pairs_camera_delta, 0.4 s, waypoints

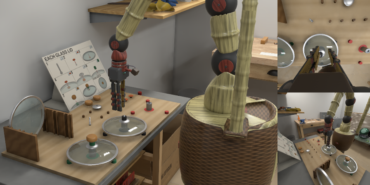R -84 53 1635, 0 93 36, 46 -32 83, 34. Base. Camera 772, 1 -93 -37

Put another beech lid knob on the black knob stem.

position x=-87 y=-42 z=+116 rotation rx=+0.2 ry=+0.0 rz=+0.0 grip=+21 | base forward=+0 left=+0 turn_left=+0.0
